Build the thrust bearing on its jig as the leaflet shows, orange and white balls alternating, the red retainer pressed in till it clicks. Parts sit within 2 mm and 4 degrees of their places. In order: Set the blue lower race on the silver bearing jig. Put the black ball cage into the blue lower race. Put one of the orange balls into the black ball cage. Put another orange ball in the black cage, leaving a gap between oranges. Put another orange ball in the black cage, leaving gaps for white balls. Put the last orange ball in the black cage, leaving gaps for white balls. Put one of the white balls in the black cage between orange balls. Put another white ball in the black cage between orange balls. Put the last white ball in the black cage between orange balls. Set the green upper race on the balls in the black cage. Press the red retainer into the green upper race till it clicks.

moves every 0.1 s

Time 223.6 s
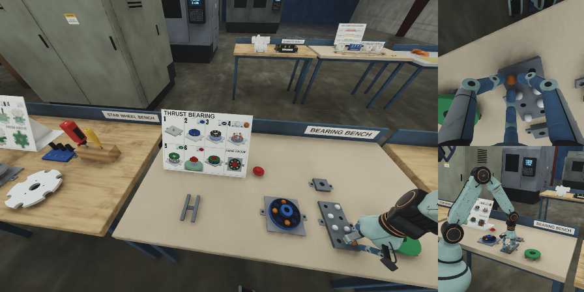C545 R614651281500600500447500585025t500480646i518510647m482510646e573522244

hold
hold
hold
Rt500504500i496497500m504498500
hold
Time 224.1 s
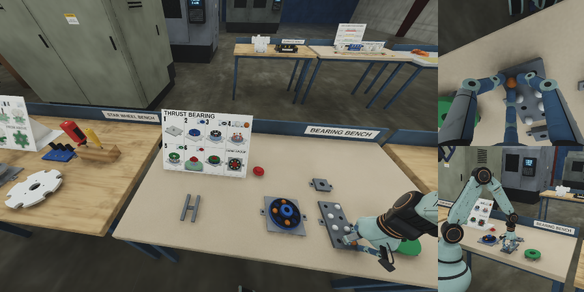C545 R614652281500600500447500585022t500481646i516509647m483510647e573522245

Rt500504500i495497500m504498500
Rt500504500i496498500m504497500
Rt500501500i497499499m502499499
Rt500503498i493496496m506497497
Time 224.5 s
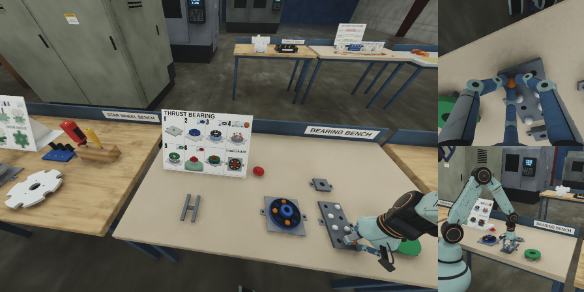C545 R614652281500600500447500585017t500484647i514508647m486508647e573522245

Rt500506496i489494493m509495494
Rt500504498i492496496m506496497
R500499500
R500492501i494497497
